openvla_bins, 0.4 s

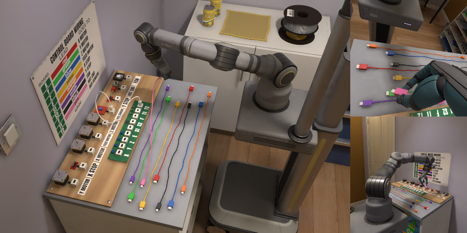R -44 -169 1458, -2 34 94, 58 77 -27, 3, tips 13 28 105, 13 50 106, 5 37 56. Base. Camera 1960, 0 -68 -74

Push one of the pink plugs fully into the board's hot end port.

104 141 113 103 122 179 0 128 128 128 128 128 128 128 128 128 128 128 128
